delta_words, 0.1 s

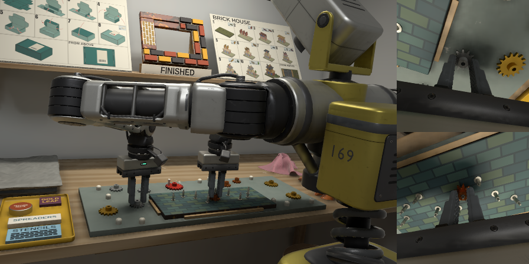R 80 351 944, 0 100 0, -94 0 -34, 14. L -136 368 889, 0 100 0, -83 0 -56, 24. Base. Camera 404, 2 18 98, 100 -9 0

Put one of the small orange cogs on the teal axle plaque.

R right 0 open 10 L right 0 close 24 B500500500
